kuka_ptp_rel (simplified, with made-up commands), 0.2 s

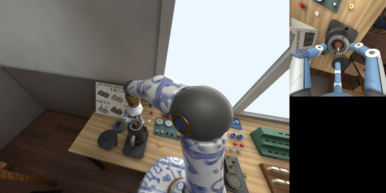R joints -49 18 -3 107 1 55 -129, 353 306 282, 1 -1 -100, -100 9 -1, 66, tips 0 -41 147, 36 20 146, -36 21 147. Torso joints 579. Base. Camera 18 170 845, 68 16 -71, 23 -97 0

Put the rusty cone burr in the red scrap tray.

PTP_REL {A1 -0.40, A2 -0.01, A3 0.26, A4 0.32, A5 -0.11, A6 -0.31, A7 0.71}
GRIP(66.9)
